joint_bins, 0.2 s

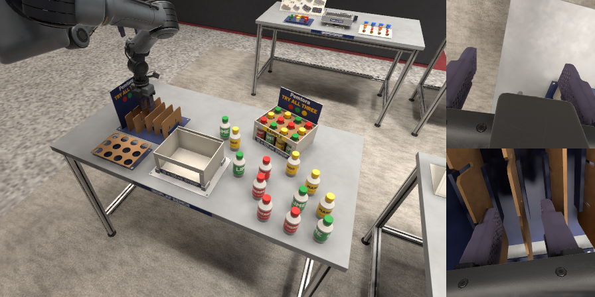R joints 70 -3 -122 76 -56 -12 -25, 368 34 93, 0 0 -100, 27 -96 0, 44. L joints 33 2 28 79 -37 -109 28, 576 392 285, 7 0 -100, 32 -95 2, 94. Torso joints 651. Base. Camera -197 -935 826, 55 48 -68, 66 -75 1

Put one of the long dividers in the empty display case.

127 128 128 127 129 128 127 11 128 128 128 128 128 128 128 255 128 128 128 128
